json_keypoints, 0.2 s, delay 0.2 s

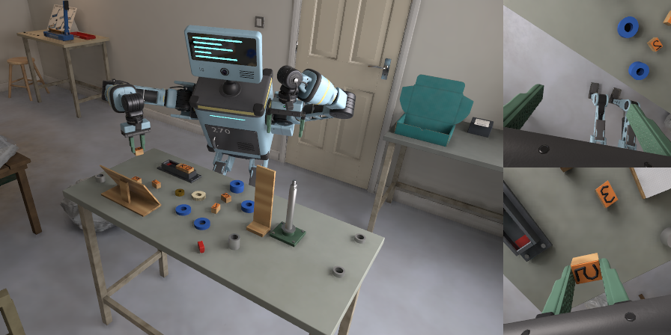R 449 -320 115, 0 0 -100, 78 -62 0, 33. L 447 301 287, 0 1 -100, 0 -100 -1, 110. Base. Camera 1760 460 858, -85 -18 -49, -23 97 5
{"right": {"points": [449.4, -320.3, 234.9, 428.5, -303.6, 115.0, 469.8, -336.5, 114.8]}, "left": {"points": [447.4, 300.6, 407.4, 446.9, 236.4, 286.9, 447.1, 366.4, 287.9]}, "base": [0.0, 0.0, 0.000]}

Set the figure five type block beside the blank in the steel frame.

{"right": {"points": [449.7, -319.5, 235.0, 433.1, -306.3, 115.1, 465.8, -332.3, 114.9]}, "left": {"points": [447.7, 301.8, 407.2, 447.2, 237.5, 286.8, 447.4, 367.5, 287.6]}, "base": [8.4, 20.3, 0.004]}
